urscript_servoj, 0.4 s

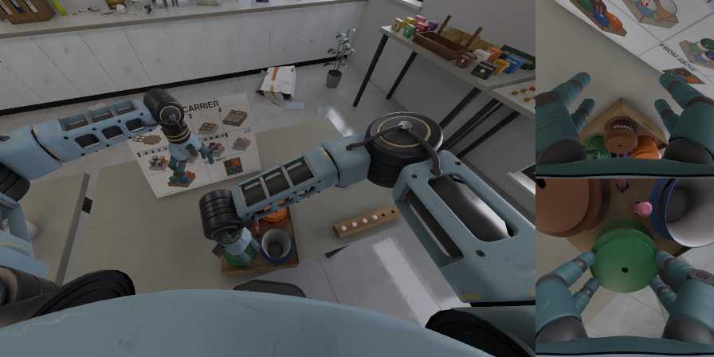R joints 88 -7 -107 107 -97 75 53, 240 103 109, 0 0 -100, -46 -89 0, 66, tips 19 -41 131, 19 42 131, -19 40 131, -19 -41 131. L joints 80 62 -88 105 -97 84 10, 463 279 152, 0 0 -100, 83 -55 0, 79, tips 19 48 131, 19 -47 131, -19 -48 131, -19 48 131. Torso joints 738. Base. Head 6 56. Camera 124 9 632, 55 5 -83, 10 -100 0
servoj([1.5344, -0.1269, -1.8683, 1.8651, -1.6957, 1.3013, 0.9198]) # right
rq_move(103) # right
set_thumb([0.019, -0.041, 0.131]) # right
set_index([0.019, 0.042, 0.131]) # right
set_middle([-0.019, 0.040, 0.131]) # right
set_ring([-0.019, -0.041, 0.131]) # right
servoj([1.3951, 1.0830, -1.5379, 1.8349, -1.6845, 1.4717, 0.1691]) # left
rq_move(75) # left
set_thumb([0.019, 0.048, 0.131]) # left
set_index([0.019, -0.047, 0.131]) # left
set_middle([-0.019, -0.048, 0.131]) # left
set_ring([-0.019, 0.048, 0.131]) # left
set_torso([0.738])
set_base([0.000, 0.000, 0.0000])
set_head([0.0998, 0.9801])

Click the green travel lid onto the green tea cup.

servoj([1.5155, -0.1345, -1.8938, 1.8442, -1.7143, 1.2827, 0.9138]) # right
rq_move(138) # right
set_thumb([0.018, -0.033, 0.130]) # right
set_index([0.019, 0.028, 0.130]) # right
set_middle([-0.019, 0.028, 0.130]) # right
set_ring([-0.019, -0.030, 0.130]) # right
servoj([1.3951, 1.0798, -1.5375, 1.8247, -1.6816, 1.4720, 0.1618]) # left
set_index([0.019, -0.048, 0.131]) # left
set_middle([-0.019, -0.049, 0.131]) # left
set_torso([0.737])
set_base([0.000, 0.000, 0.0001])
